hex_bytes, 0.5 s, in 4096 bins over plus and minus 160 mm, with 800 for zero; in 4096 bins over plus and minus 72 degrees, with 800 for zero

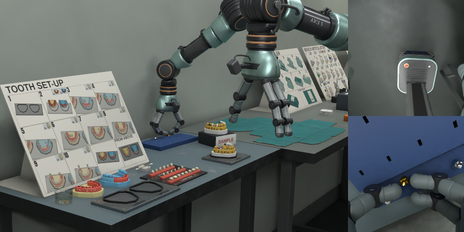R -14 461 2011, 0 100 0, -89 0 -46, 9, tips 0 -13 129, 12 13 131, -12 12 131. L 174 233 1148, 0 100 0, -56 0 83, 126, tips 0 75 145, 12 -74 147, -12 -74 147. Base. Camera 1293, 0 19 98, 100 -2 0

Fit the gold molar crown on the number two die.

809801827800800800F008008008008007E580E800800800800800800800800800000800800800800800800800800800800800800
